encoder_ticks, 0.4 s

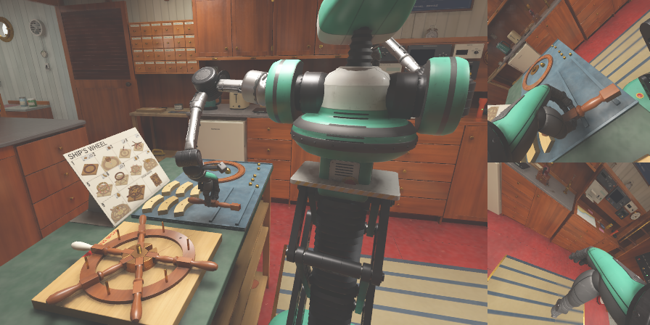R joints 91 0 -47 61 36 -101 41, 596 14 471, 0 0 -100, 100 0 0, 96, tips 15 -12 123, 21 106 124, 4 106 125, -13 107 122, -28 104 102. L joints 120 77 99 122 96 91 -13, -97 434 84, 0 1 -100, -99 -12 0, 15, tips 15 -32 124, 24 -61 125, 7 -62 125, -10 -42 56, -22 -41 52. Torso joints 374. Base. Camera -876 -70 558, 85 40 -34, 42 -91 -2
3086,2049,1518,2746,2462,896,2509,96,15,-12,123,21,106,124,4,106,125,-13,107,122,-28,104,102,3417,2920,3172,3434,3143,3083,1895,15,15,-32,124,24,-61,125,7,-62,125,-10,-42,56,-22,-41,52,374,0,0,2048

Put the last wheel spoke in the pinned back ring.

3086,2049,1518,2745,2462,896,2509,96,15,-12,123,21,106,124,4,106,125,-13,107,122,-28,104,102,3369,2910,3138,3342,2938,3105,1726,0,17,-51,117,23,-53,122,6,-55,121,-11,-42,56,-21,-41,51,374,0,0,2048
